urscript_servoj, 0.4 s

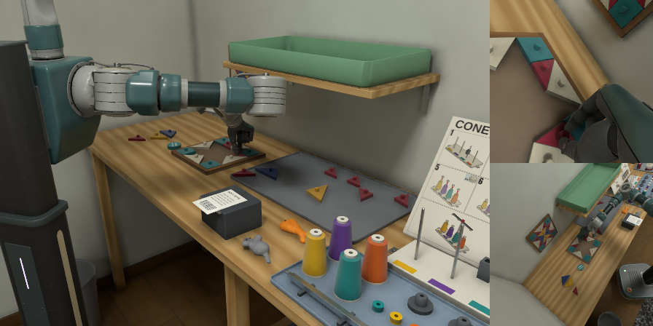R joints 79 67 -98 107 45 -53 64, 568 -289 33, 1 0 -100, 99 -11 1, 1, tips 15 36 124, 16 58 125, 7 45 63, -10 43 56, -22 42 51. Torso joints 654. Base. Camera -732 -727 558, 88 28 -39, 29 -96 -3
servoj([1.3856, 1.1689, -1.7129, 1.8657, 0.7818, -0.9192, 1.1217])
rq_move(252)
set_thumb([0.015, 0.036, 0.124])
set_index([0.016, 0.058, 0.125])
set_middle([0.007, 0.045, 0.063])
set_ring([-0.010, 0.043, 0.056])
set_little([-0.022, 0.042, 0.051])
set_torso([0.654])
set_base([0.000, 0.000, 0.0000])

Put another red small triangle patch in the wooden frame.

rq_move(243)
set_thumb([0.015, 0.033, 0.124])
set_index([0.016, 0.061, 0.125])
set_middle([0.007, 0.044, 0.063])
set_ring([-0.011, 0.043, 0.055])
set_base([0.000, 0.000, -0.0002])
